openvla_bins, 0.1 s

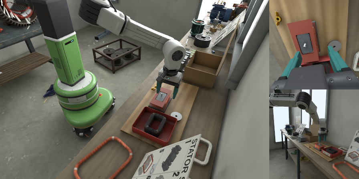R 157 17 786, -1 76 65, 88 32 -35, 73. Base. Camera 636, 1 -76 -65

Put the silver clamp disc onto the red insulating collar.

138 139 119 128 128 128 194 128 128 128
